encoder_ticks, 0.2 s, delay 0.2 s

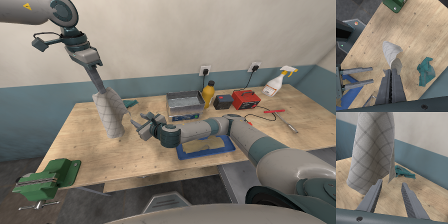R joints 53 22 -83 135 -1 -79 64, 524 98 1109, 72 56 -41, 62 -79 0, 50. L joints 131 37 -122 106 -60 79 11, 565 219 1281, -1 0 -100, 71 71 0, 3. Torso joints 857. Base. Head -8 48. Camera 134 -10 1580, 66 -9 -75, -14 -99 0
2651,2296,1100,3587,2040,1153,2780,50,3540,2473,657,3249,1364,2942,2173,3,857,0,0,2048,1957,2595

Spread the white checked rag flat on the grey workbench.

2644,2282,1097,3545,2031,1182,2779,50,3540,2473,657,3249,1365,2942,2174,0,857,0,0,2048,1957,2595
